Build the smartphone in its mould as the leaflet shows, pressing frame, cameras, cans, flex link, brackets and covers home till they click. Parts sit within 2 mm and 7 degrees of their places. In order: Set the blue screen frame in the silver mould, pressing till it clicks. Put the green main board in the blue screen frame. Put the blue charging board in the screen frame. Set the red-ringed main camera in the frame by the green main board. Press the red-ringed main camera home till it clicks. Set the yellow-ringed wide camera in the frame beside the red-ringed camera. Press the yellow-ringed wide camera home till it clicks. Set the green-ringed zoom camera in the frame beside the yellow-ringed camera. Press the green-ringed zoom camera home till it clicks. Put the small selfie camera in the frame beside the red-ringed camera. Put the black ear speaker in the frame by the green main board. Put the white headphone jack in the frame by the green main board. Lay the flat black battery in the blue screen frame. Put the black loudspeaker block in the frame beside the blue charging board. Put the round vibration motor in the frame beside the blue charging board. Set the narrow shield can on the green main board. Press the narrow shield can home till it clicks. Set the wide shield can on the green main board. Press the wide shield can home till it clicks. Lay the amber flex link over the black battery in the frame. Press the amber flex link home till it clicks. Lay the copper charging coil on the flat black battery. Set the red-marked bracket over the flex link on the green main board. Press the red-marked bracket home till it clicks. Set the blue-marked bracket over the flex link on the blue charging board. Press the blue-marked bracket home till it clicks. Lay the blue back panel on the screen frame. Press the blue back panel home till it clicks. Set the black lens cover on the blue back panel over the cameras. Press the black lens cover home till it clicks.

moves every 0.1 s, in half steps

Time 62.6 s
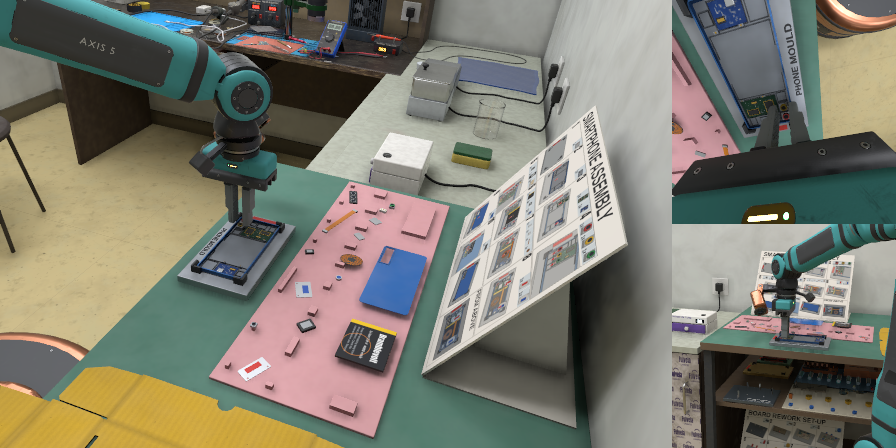C533 R471625433500600500404500529013

R500500497
R500506497
R500510497
R498514499
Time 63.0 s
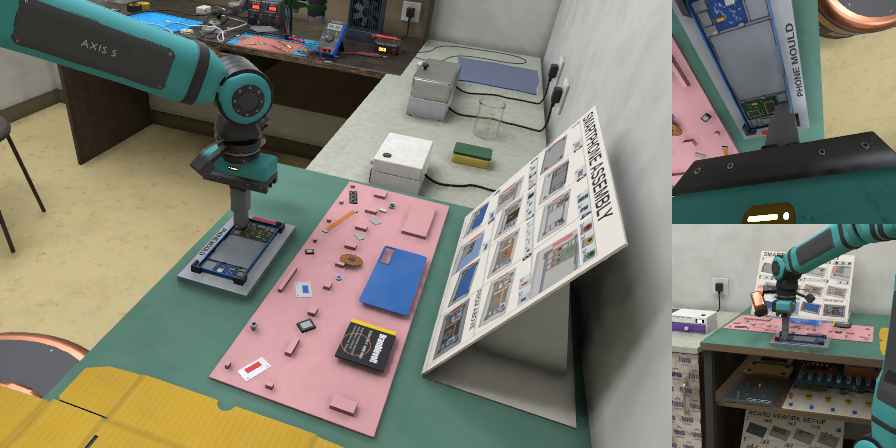C533 R471626432500600500404500529000

R498514499
R498516499
hold
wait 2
R498502499
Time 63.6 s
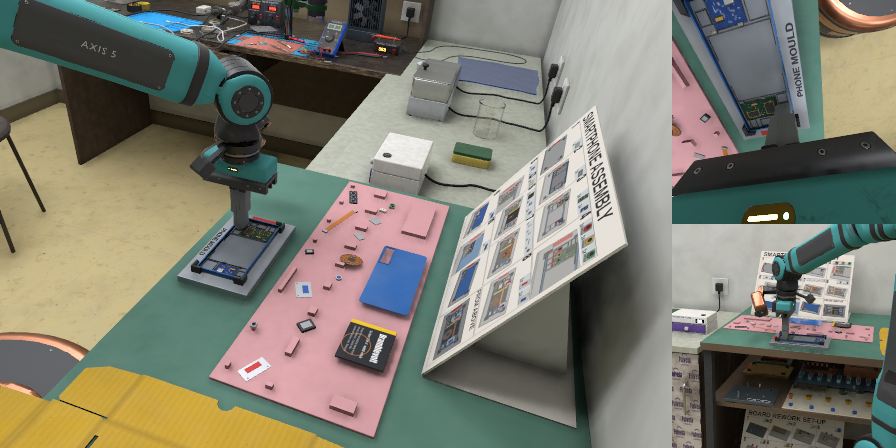C533 R471627432500600500404500529000

R500490500500498500500
R513484506500490500500
R534478516500476500500
R570480532500452500500
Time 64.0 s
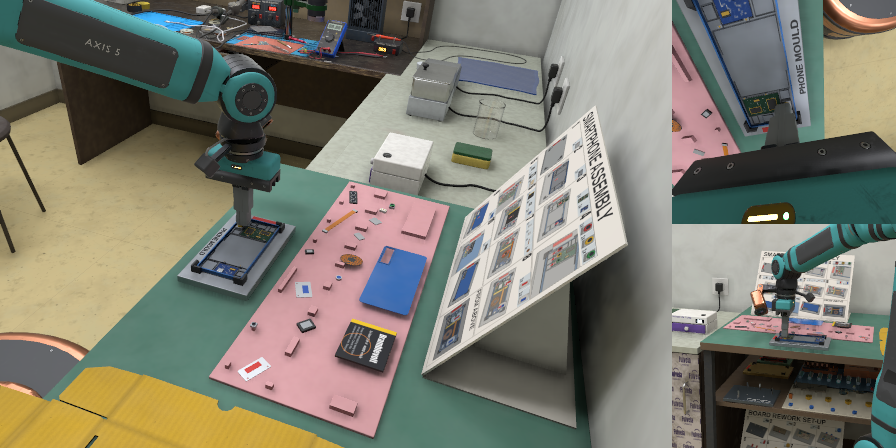C533 R473625433500600500403500525000

R604484548500430500530
R633492560500412500500
R650496565500400500500
R657496569500396500500
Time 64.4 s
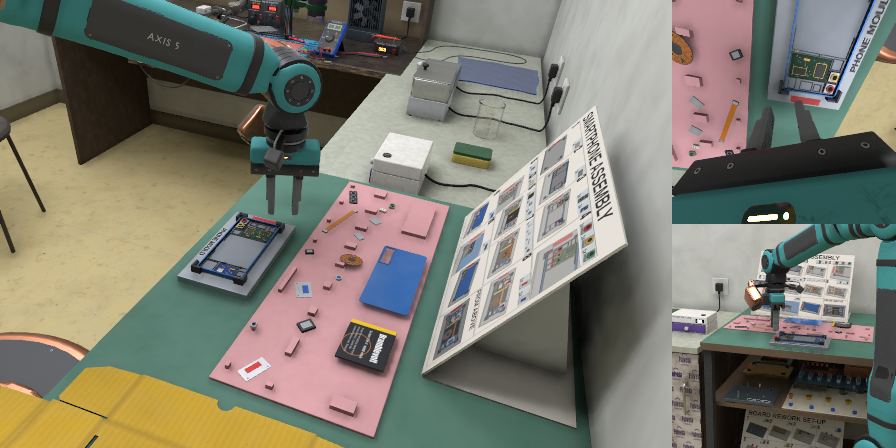C533 R488623440499600500400499490030

R658498570501394498500
R660498572501392498500
R658498570501392498500
R655498568500394497500
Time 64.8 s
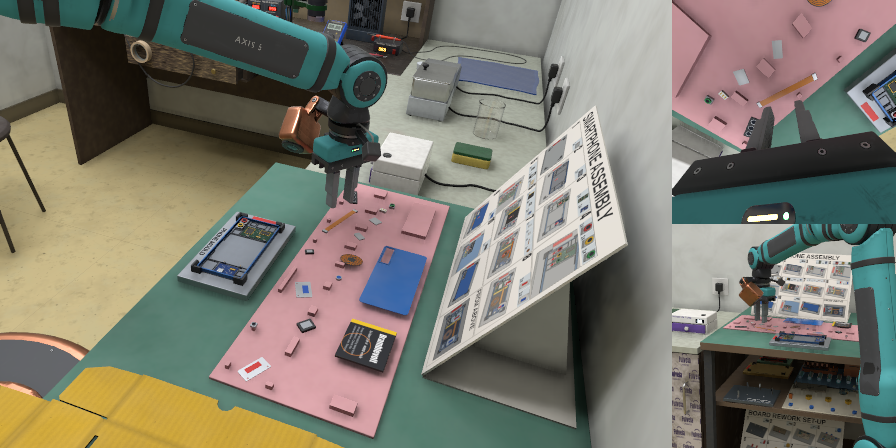C533 R513623451499600500422499437030

R648498564500402497500
R620496553500420497500
R589496540501440498500
R551496523501464498500
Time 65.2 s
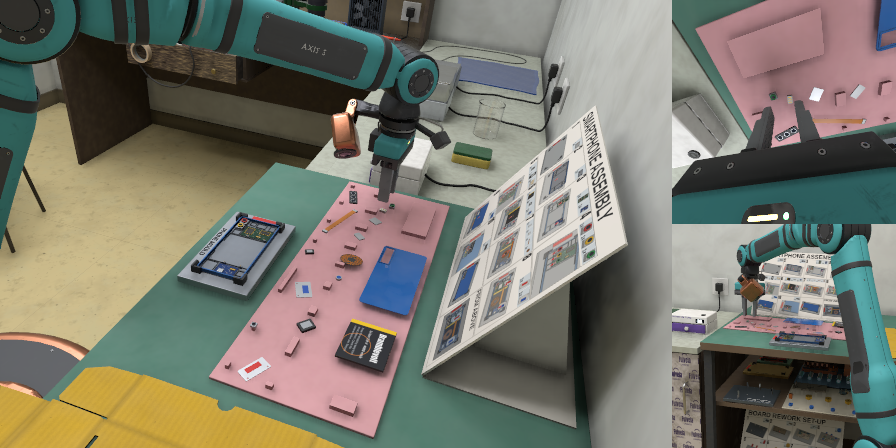C533 R537624462500600500466500406030

hold
hold
hold
hold
R498498499500500500500
